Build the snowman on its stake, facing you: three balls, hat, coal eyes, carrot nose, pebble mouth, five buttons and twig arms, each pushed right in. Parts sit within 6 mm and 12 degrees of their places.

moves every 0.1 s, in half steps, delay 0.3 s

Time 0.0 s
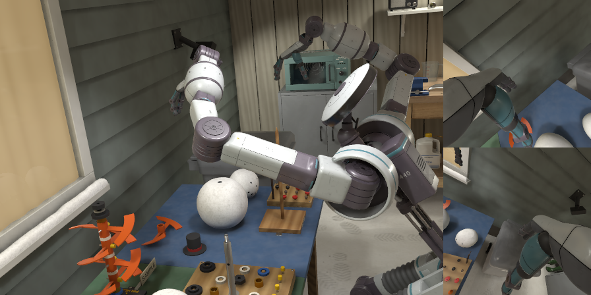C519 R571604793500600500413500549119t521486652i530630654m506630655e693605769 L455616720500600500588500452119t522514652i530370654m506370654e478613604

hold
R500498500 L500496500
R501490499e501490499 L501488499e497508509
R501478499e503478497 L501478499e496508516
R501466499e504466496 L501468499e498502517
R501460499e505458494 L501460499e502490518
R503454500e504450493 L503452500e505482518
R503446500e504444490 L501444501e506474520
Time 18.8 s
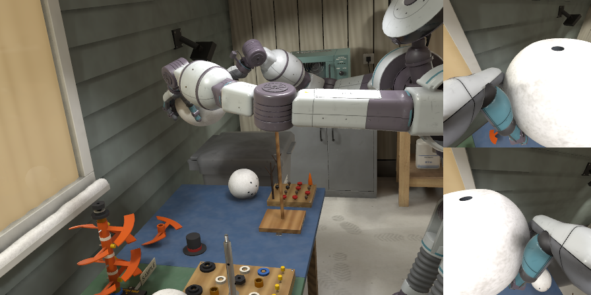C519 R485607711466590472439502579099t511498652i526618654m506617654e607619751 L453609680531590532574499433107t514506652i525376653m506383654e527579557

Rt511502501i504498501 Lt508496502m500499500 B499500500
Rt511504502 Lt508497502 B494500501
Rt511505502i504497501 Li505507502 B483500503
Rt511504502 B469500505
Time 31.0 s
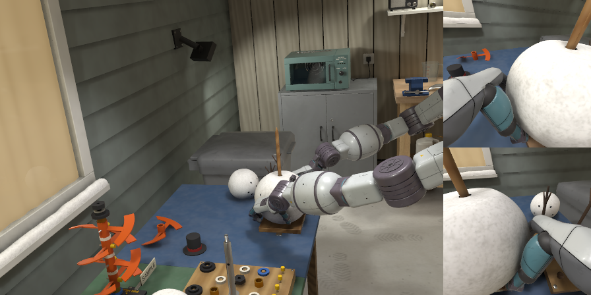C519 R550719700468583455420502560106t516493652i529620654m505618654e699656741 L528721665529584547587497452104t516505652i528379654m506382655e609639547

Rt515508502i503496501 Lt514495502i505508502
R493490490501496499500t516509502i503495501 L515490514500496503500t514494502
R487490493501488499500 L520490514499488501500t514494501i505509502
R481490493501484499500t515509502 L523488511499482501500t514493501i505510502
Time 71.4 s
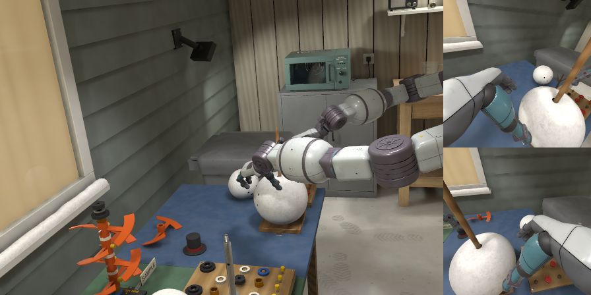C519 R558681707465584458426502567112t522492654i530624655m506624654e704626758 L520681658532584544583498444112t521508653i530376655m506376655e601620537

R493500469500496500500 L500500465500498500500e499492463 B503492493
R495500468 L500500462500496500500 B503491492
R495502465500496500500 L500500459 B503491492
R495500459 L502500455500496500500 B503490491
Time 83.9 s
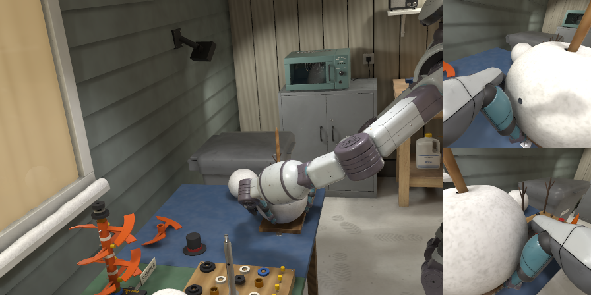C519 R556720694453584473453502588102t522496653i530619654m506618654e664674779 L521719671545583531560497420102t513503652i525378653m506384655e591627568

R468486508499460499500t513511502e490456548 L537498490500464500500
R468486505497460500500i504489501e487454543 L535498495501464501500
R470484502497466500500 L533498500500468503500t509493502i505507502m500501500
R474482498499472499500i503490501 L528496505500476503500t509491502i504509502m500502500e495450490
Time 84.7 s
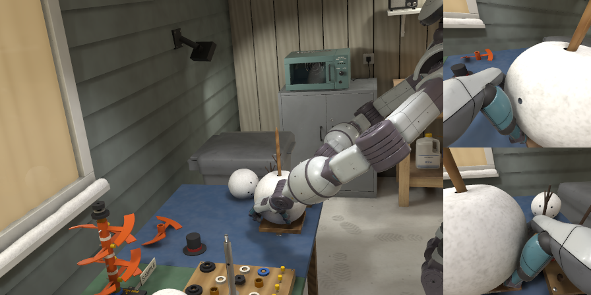C519 R549721702471584455417502556099t522498654i531617655m506618654e664660797 L528720664525583549591497458103t513504652i525377653m506384655e599612553

Ri502492502 Lt509497501
Rt512508501 Lt509497501i505507502
Lt509498501i505506502
R495486485t512507501 L509496514m500499500
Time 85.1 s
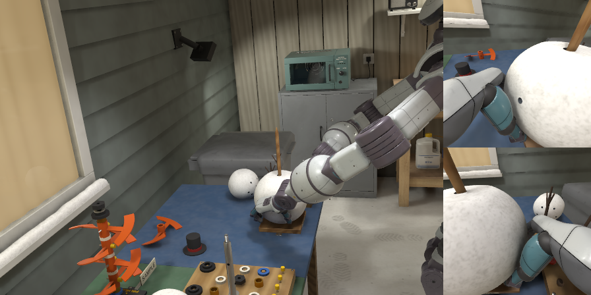C519 R549720702471584454416502555098t522500653i531617655m506618654e665660798 L529720664525583550591497459103t513503652i525377653m506384655e599611553

R498484487i503493501 L513498515
R500488489t512506501 L515502517i505507502m500501500
R498494487i503494500 L513508515m500501500
R498500487 L509510511
R500498492t512506501 L504508507
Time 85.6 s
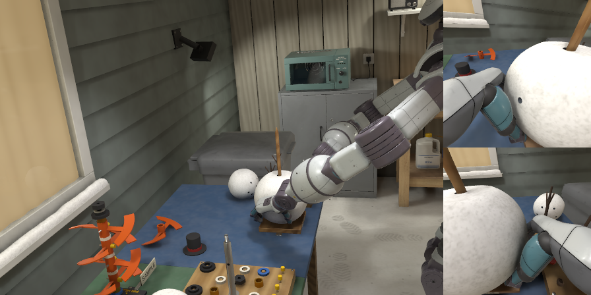C519 R549720702471584454416502555097t522500653i530617655m506618654e665660798 L529720664525583550591497459103t513503652i525376653m506383655e599611553

R501496496t512505501 L501506501
R501494499i502495501 L500506497
R501494501t509504501i501496501 L497504494
R500494503t507503501i501498501 L496502493
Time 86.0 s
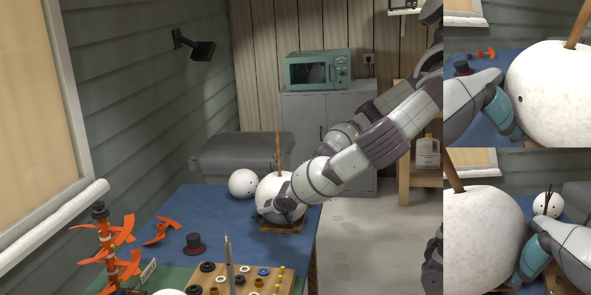C519 R550722703472584453416502555097t523500653i531616655m506618654e666661798 L530722664525583550591497459103t516504652i526377653m506384655e599613554

R502494507t505501501i501500500m500501500 L495502490
R503496511t503500501i500502500 L493502487i501501500m500499500
R508498515t501498500i499505499m500503500e505492515 L490504482t500502500i500497500m500496500
R509502517t499493500i498510499m500506500 L489506479t500506500i500493500m500492500
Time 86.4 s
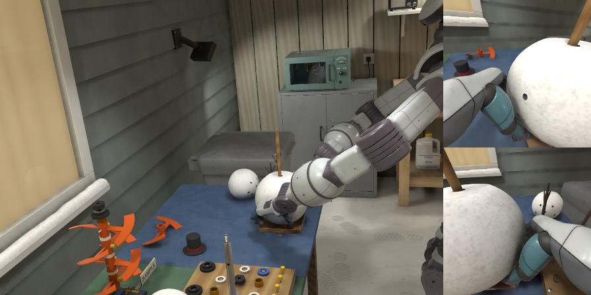C519 R551722704472584454416502554094t528501654i532613656m506618654e667661799 L529723663525583549591497458099t521502653i529382655m506384655e600614553

R508502515t494492499m500505500 L490502485t500506500
Rt493494499
Rt494497499i499502500 L499498499
hold
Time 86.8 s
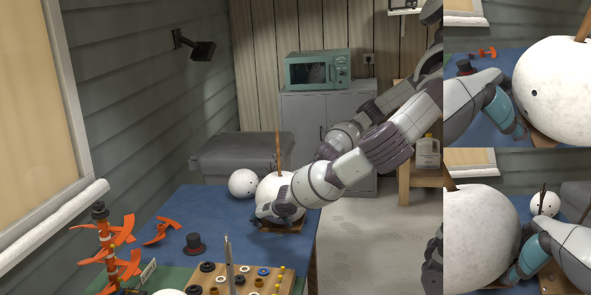C519 R552723707472584453416502555105t529496655i531621655m506622654e669661801 L527724660525584549590497457107t521506653i530378655m506378655e601616552

hold
hold
hold
R499496501 L499498501
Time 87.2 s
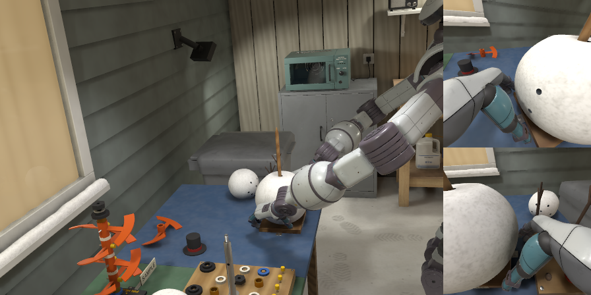C519 R553723707472584454416502555113t522491653i530624655m506624654e669661802 L527724659525584549590498457112t521508653i530376655m506376655e601616552

L497498503
hold
hold
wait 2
Le506506497
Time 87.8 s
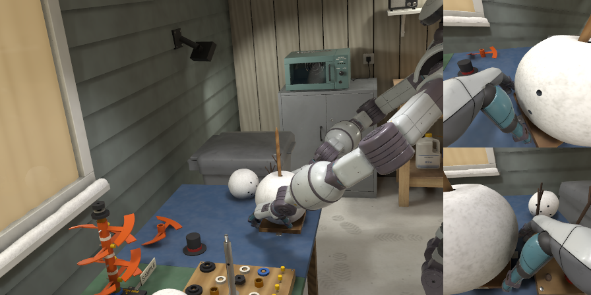C519 R552722707472584454416502555113t522491653i530624655m506624654e669660802 L527724660525584549590498457112t521508653i530376655m506376655e601616553

Le510512495
Le511516494
Le511518494
Le514520494
Le514520494
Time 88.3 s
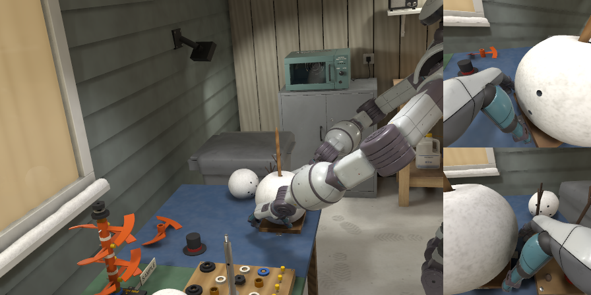C519 R552722708472584454416502555113t522491653i530624655m506624654e669660802 L527724660525584549590498457112t521508653i530376655m506376655e603618552

R497498500 Le513518495
Le515524495
Le515522495
Le515522495
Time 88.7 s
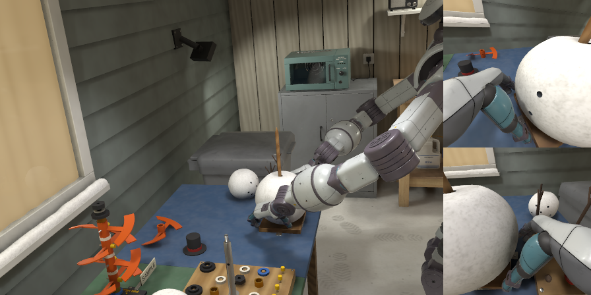C519 R552722708472584454416502555113t522491653i530624655m506624654e669660802 L527724659525584548590497457112t521508653i530376655m506376655e605622551

Le514524497
hold
hold
Le504504498
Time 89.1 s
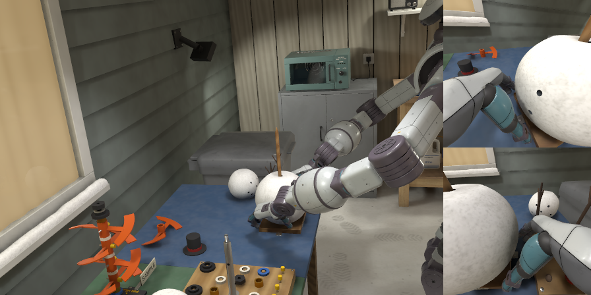C519 R552723707472584454416502555113t522491653i530624655m506624654e669661802 L527724660525584549590498457112t521508653i530376655m506376655e608627550

hold
hold
hold
hold
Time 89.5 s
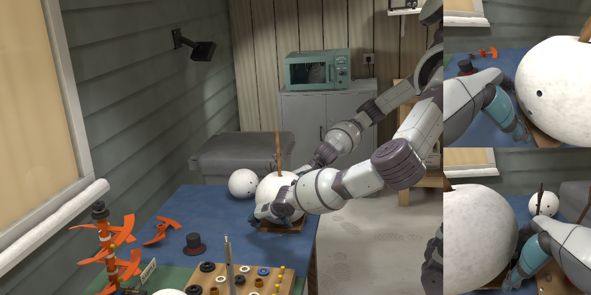C519 R552722707472584454416502555113t522491653i530624655m506624654e669660802 L527724660525584549590498457112t521508653i530376655m506376655e609628550

Re511514494
Re525536485
Re536552476
Re539558471
R500498500e540556466
Re540556463
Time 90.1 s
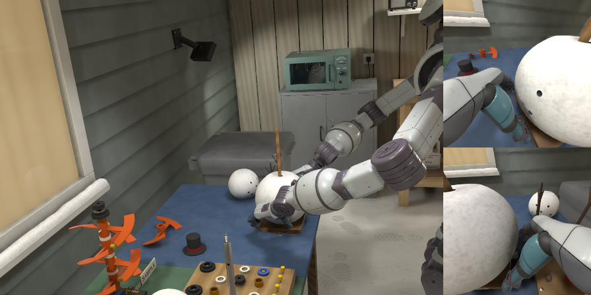C519 R552722708472584454416503555113t522491653i530624655m506624654e672666799 L527724660525584549590498457112t521508653i530376655m506376655e609628550

Re538554459
Re537554458
Re535552454
R500500500501500501500e535550451
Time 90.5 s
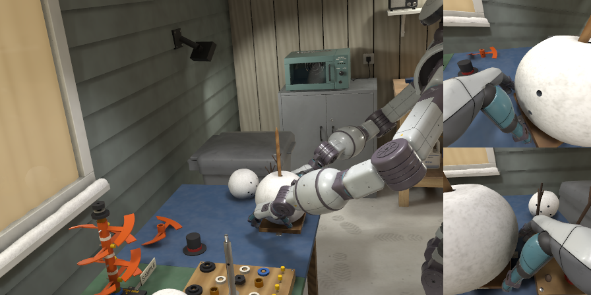C519 R552722708472584453416503555113t522491653i530624655m506624654e680677792 L527724660525584549590498457112t521508653i530376655m506376655e609628550

Re527536460
R500500500
hold
hold
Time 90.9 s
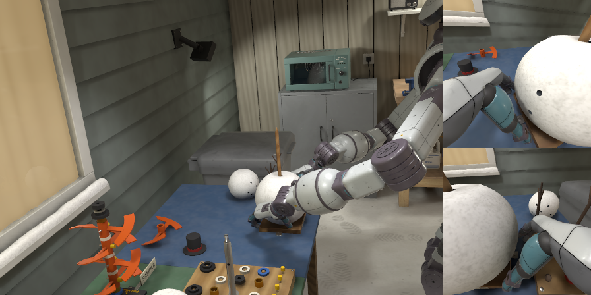C519 R552722708472584454416502554113t522491653i530624655m506624654e686686783 L527724660525584549590498457112t521508653i530376655m506376655e609628550

hold
hold
R511496491500512500500 L489494503500512500500
R522494485500524500500 L476490511500524500500
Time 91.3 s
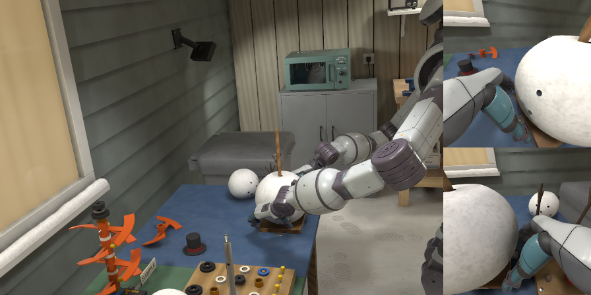C519 R552722708472584454416502554113t522491653i530624655m506624654e687687783 L527724660525584549590498457112t521508653i530376655m506376655e609628550

R528494477500532500500 L471490516500532500500
R526492478500532500500 L472492521500532500500
R523492475500534500500 L472492523500532500500
R522494477500534500500e508526439 L474492525500532500500
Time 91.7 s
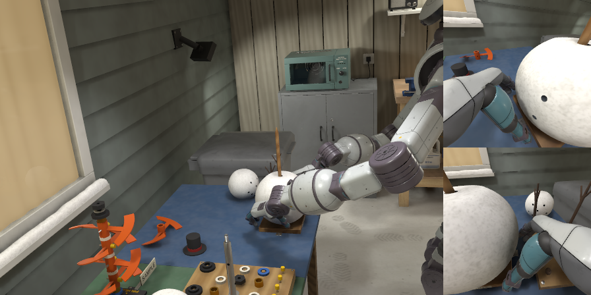C519 R555721706466584458424502565113t522491653i530624655m506624654e690691776 L524723661531584545584498446112t521508653i530376655m506376655e607633554

R520494473500534500500e502524436 L475492526499532501500
R519494474501534501500e498520435 L477494525499532501500
R519494471500534500500 L478496526499532499500
R518494470500532500500 L480494527499532499500
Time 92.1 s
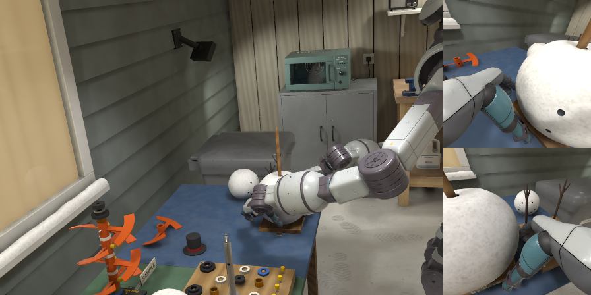C519 R559720701457584466441502581113t522491653i530624655m506624654e692697764 L519721666540584537570498428112t521508653i530376655m506376655e601640565

R515496470501532499500 L480494530500534500500
R515500470501534499500 L482498530500534500500
R513500468500534500500e485506428 L485502530500532500500
R512500467500534500500e473496444 L487502532499532501500
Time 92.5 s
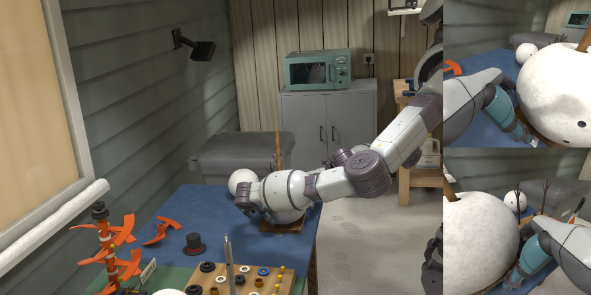C519 R563719696450584476460502592113t522491653i530624655m506624654e692701750 L515720671548584527551498414112t521508653i530376655m506376655e593645579

R509502467501534499500e461488457 L490502531499532501500
R506502467501534499500e454482462 L490500534497534500500
R506504467501532499500e451480462 L492504534497534500500
R505502466500532500500e451478462 L494502536499532501500
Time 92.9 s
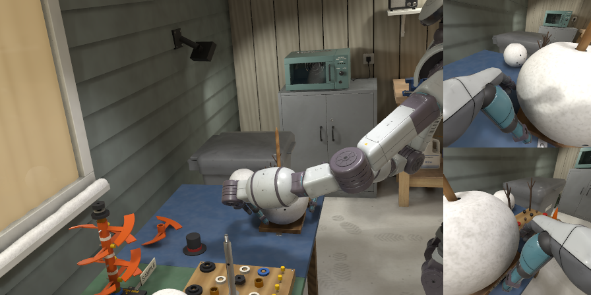C519 R565719690446584489483503599112t522491653i530624655m506624654e687700738 L513720676552584516531499405112t521508653i530376655m506376655e586646596

R503502467500532500500e451476459 L494502533499532501500
R503504467501532499500e453476456 L497502533499532499500
R501502473500524497500e461478463 L499502527499526499500
R500500483499516499500e471482475 L501502520497518500500
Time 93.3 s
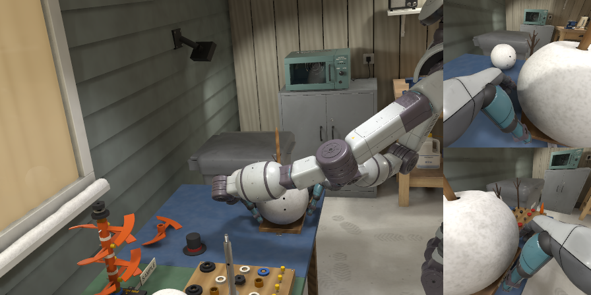C519 R566719684445583501506502600112t522491653i530624655m506624654e678696730 L511721682554584503508498400112t521508653i530376655m506376655e579644615

R498498493499508499500e484490491
hold
R501502499
hold
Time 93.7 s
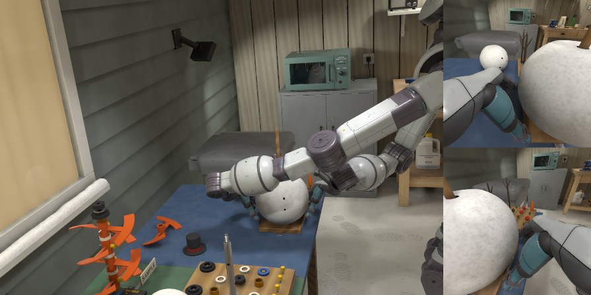C519 R566719681446583509519502598112t522491653i530624655m506624654e671693725 L511721687554584495495498400112t521508653i530376655m506376655e576641630

hold
hold
hold
R501502501 L501502501
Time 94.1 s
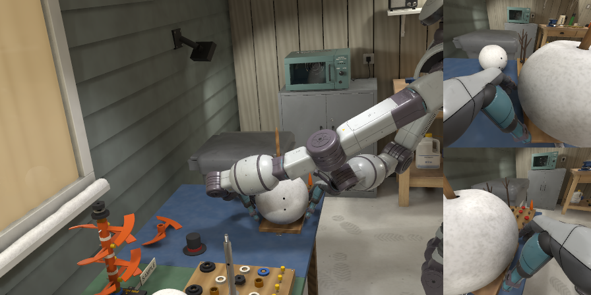C519 R566720680446584508519503598112t522491653i530624655m506624654e671693725 L511721686554584495495497400112t521508653i530376655m506376655e576641629

hold
hold
hold
R494502500501502501500t499501500i500498500m500498500e490494502 L508500500500502500500t500498500i500502500m500502500
R490502499t499504500i500495500m500495500e482488505 L520500499503502500500t500494500i500505500m500505500
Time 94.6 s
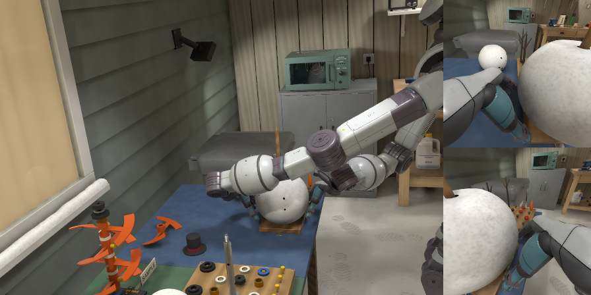C519 R566720681446584508519503598112t522491653i530624655m506624654e672693725 L512721686554584495495497400112t521508653i530376655m506376655e576642630

R489502500m500495500e478488509 L520502499
R489500500t500504500i500496500m500496500e482488510 L514500497t500497500i500501500m500501500
R490500502t500501500i500499500m500499500e482488510 L511500500500500500500t500490501i500506501m500504500
R486498503t500507501i500495501m500497500e479486511 L513498498t499500500i500501500m500501500
R486500503t500501500i500499500m500499500e478486512 L514500500t500501500
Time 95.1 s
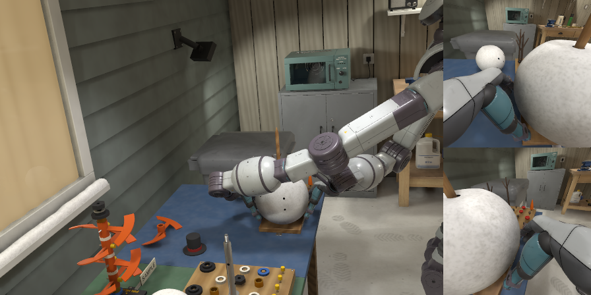C519 R564720681446583509520502598104t521495654i530619655m506620654e668691727 L514721686554584495494498400102t522502653i530381655m506380655e577644623

R487502502t500503500i500497500m500498500e479486511 L514502497
R486498500t501506500i500496500m500498500e479484511 L513498498t502503500
R484498502t501506501e478484509 L516500498
R483498503i502497501m500499500e478484509 L517502500
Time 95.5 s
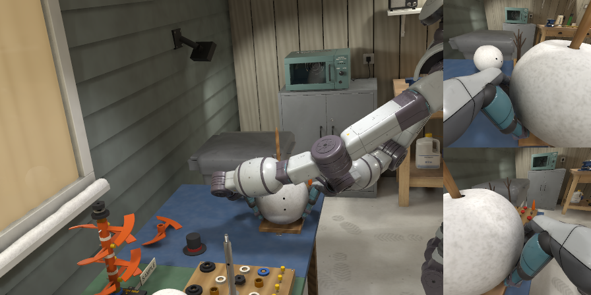C519 R562721681446583509520502598098t521499654i529617655m506617654e664688729 L517722686554584495493498400099t520502653i530382655m506382655e578645619

R480496503t503502500i503499500e478482509 L518500501t505497500i502501500
R483492503t504501500m500501500e482486505 L516498501t504495501i503504501m500501500
R486488503t506500500i504499501e489492500 L514494502t505490502i504507501m500502500
R487482502t507499501e497498494 L514490502
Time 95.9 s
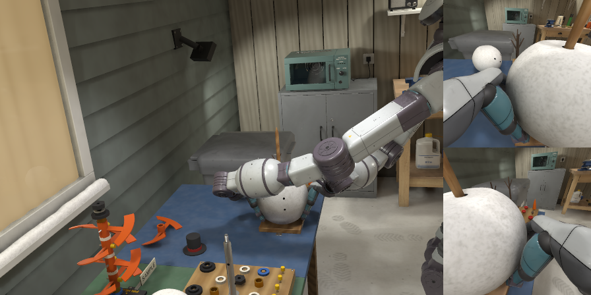C519 R560721681445583510521502598095t516501654i526617654m506616654e661686731 L519721685554584495494498400106t517507652i526379654m506382655e579645616

R487478502m500501500e501500490 L513486504t506492502i504506502
Rt507500501e500498492 L513488504t507494502i505505502
Ri505497501m500501500 Lt507495502i505505502m500499500
Lt507496502
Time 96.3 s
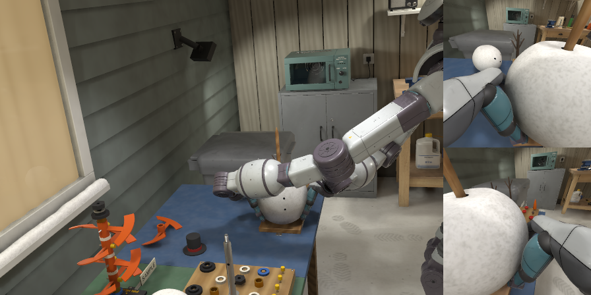C519 R559720681445583510521502598100t514498653i525620654m506617654e661686730 L519720685555583495495498400105t514506652i525379653m506383655e579645614

Rt507502501i505496501 L513498504i505505501
Li505504501
R490490507500490497500e489492520 L513498498500498503500t508493502i505505501
R492490514500480497500e483486553 L511498491500488503500i505505502
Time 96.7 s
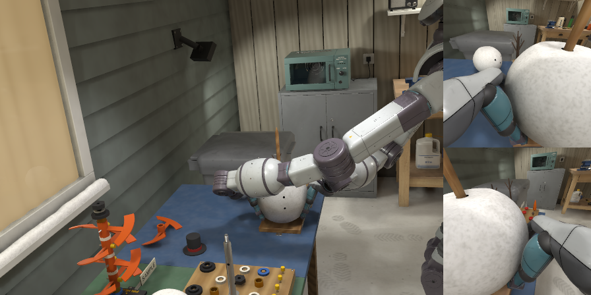C519 R560719681445583510521502598101t514498653i525620654m506617654e662686729 L519719685555583495495498400107t514508651i525378653m506382655e579645614

R491490524500470497500i505497501e478478584 L514498483502476504500
R490492529500462497500t507501501e476470601 L515498478502468504500
R490490529500458497500e482468607 L516496474502464504500
R487490529500458497500e497478593 L518496475502464504500t508495502
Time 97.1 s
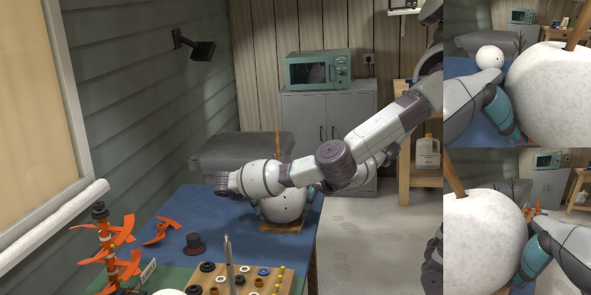C519 R560719683444583505512502599101t514498653i525620654m506617654e660685738 L519720683556583500504497400107t514507651i525378653m506382654e581646607

R485490527501458496500e511488579 L519496477502464504500
R484490526500456497500 L523496478501464501500
R481488523500456497500 L523496478501464501500e544486410
R479486522501456499500 L525496482502464504500t508493503
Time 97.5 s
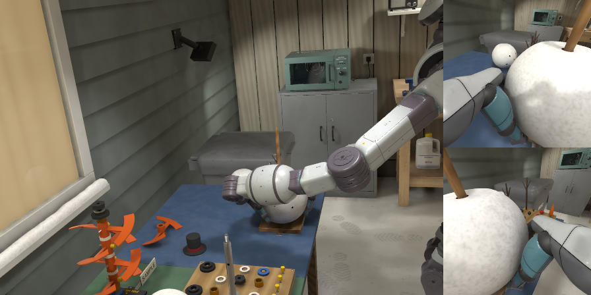C519 R559720689445583491486502599101t514497653i525620654m506617654e661682757 L519720678553583514530497405107t514507651i525377653m506382654e588646589

R478488520501458499500 L526496484502464504500i505507502m500501500
R478488520500458500500e502464574 L529496484502464504500t508491503
R476486516499456499500e498460572 L531494488500462503500t508487503i504509502m500502500
R475486515500456497500e495456567 L531494491500462503500t508483503i504512502m500503500
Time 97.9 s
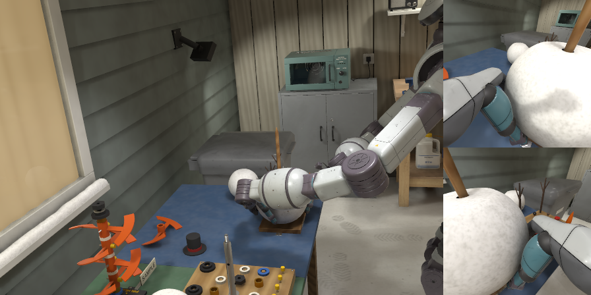C519 R557720694450584477460501591102t514497653i525620654m506617654e665679772 L521720672548583528555497416109t514509651i525377653m506382654e596643573

R475486512501456499500e495458558 L532494492500464503500
R472484509500456500500t507502501e493454554 L532494492502464504500t508487503i504510502m500501500
R472486506500456500500e490452548 L532492495500464503500t508491502i504507502m500499500
R472486504500458500500e484450543 L532492498500464503500t508494502i505506502m500498500
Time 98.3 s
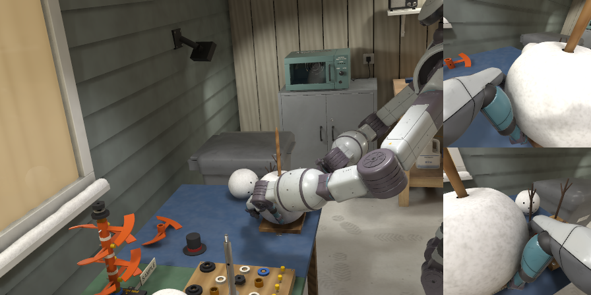C519 R553720698459584464437502577102t514497653i525621654m506617654e666672786 L525720668539583539575496434102t514504652i525379654m506385654e604637559

R475486501500460500500 L531492502500468503500t508495502i505505502
R477486498501464501500 L528494505500472503500t508496502i505504501m500498500
R483484495501474501500 L521492509500482503500t508497502
L513490512500492503500
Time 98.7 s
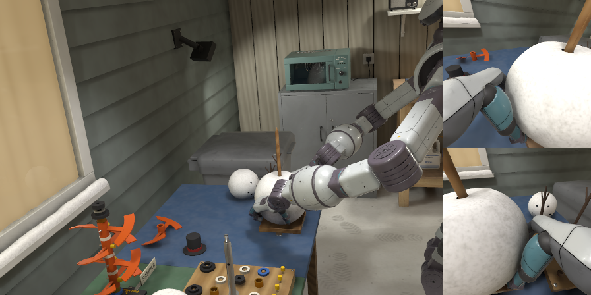C519 R549720701470584455419503559102t514497652i525621654m506617654e666664796 L529720664527583548590496456103t513505652i525379654m506384655e608627550

Lt508495502
Lt508493502i504506502
Ri504497501 Lt508491502i504507502m500501500
Rt507502501
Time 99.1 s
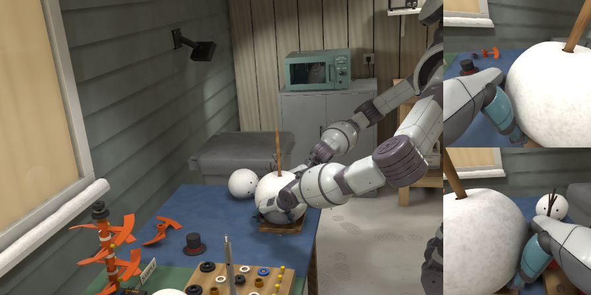C519 R547720703474584452414502551102t514497652i525621654m506617654e665660798 L531720664522583551594497465106t513507652i525378653m506383654e609625548

hold
L506492514t508494502i504506501
R501484482 L506492511t508495502i504505501m500499500
R504484482 L507494507500504503500t508496502
R504486482 L507496507t508497502i504504502
R502490483 L506498508
R503492489 L503500506t506496502
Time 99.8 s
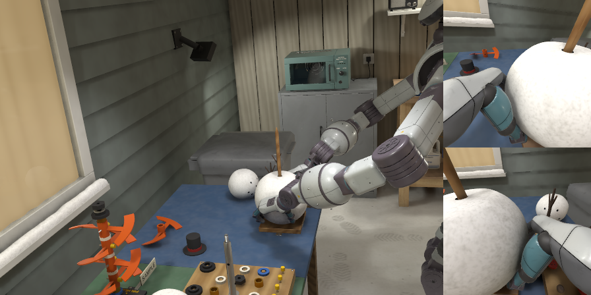C519 R548719702474584452414502551102t514497652i525621653m506617654e665660798 L531720664522583551593497465104t514505652i525378653m506383655e610624548

R504494493 L501504501t506492502i504508502m500501500
R506496497 L500504497t505488502i503510502m500502500
R506496500 L498504496t503484502i502512502m500503500
L497500497t501489501
